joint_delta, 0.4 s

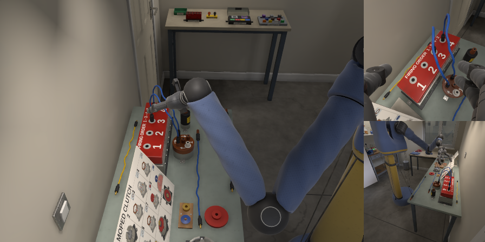R joints 53 5 73 124 77 -33 12, 296 -886 364, -17 -69 -70, -89 41 -19, 120, tips 0 -72 176, 15 71 178, -15 70 178. Torso joints 922. Base. Camera 1078 -228 1193, -60 -44 -66, -59 81 -1

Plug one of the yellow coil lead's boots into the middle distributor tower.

R622550526355563601400501t500500500i500500500m500500500 B500500500
